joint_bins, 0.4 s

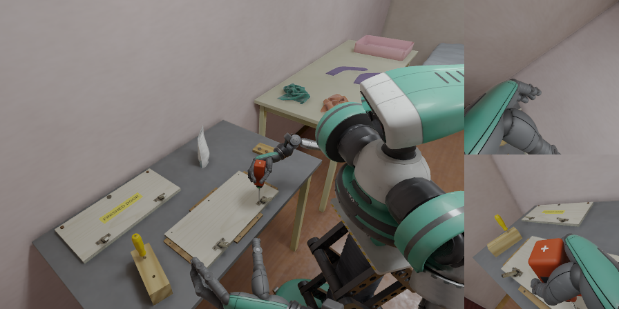R joints -51 5 46 140 88 -50 13, 277 -325 194, 45 72 -53, 85 -53 1, 12, tips 15 30 123, 21 57 123, 4 58 125, -12 72 120, -27 72 109. L joints 25 26 13 121 79 -61 69, 488 173 507, 14 -99 8, -99 -14 1, 96, tips 15 12 123, 21 -106 124, 4 -106 125, -13 -107 122, -28 -104 102. Torso joints 333. Base. Camera 530 468 970, -15 -77 -61, -98 21 -3

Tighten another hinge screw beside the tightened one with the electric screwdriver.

129 127 125 127 126 129 127 0 128 128 128 128 128 128 128 128 128 128 128 128 128 128 128 128 128 128 128 128 128 128 255 128 128 128 128 128 128 128 128 128 128 128 128 128 128 128 128 128 128 128
